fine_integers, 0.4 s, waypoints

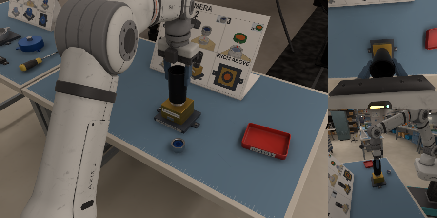R 545 387 1022, -1 0 -100, 43 -90 0, 58. Camera 155 -208 1499, 38 67 -64, 85 -52 -4
54550,38692,102215,-30626,-6853,90,5761

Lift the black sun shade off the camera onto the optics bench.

54574,38857,106236,-30625,-6841,75,4591
